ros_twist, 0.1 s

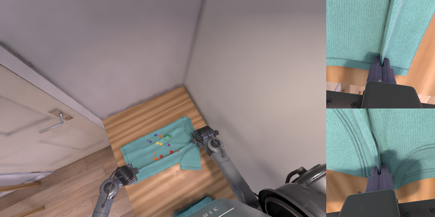R 254 -275 18, 0 0 -100, 100 0 0, 4. L 248 152 19, 0 0 -100, -100 0 0, 4. Base. Camera 210 -24 958, 33 -16 -93, -43 -90 0

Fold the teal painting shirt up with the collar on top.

right_twist: {linear: {x: 0.013, y: -0.003, z: 0.043}, angular: {x: 0.00, y: 0.00, z: 0.00}}
right_gripper: {position: 0.000}
left_twist: {linear: {x: 0.009, y: 0.002, z: 0.045}, angular: {x: 0.00, y: 0.00, z: 0.00}}
left_gripper: {position: 0.000}
cmd_vel: {linear: {x: 0.000, y: 0.000}, angular: {z: 0.00}}
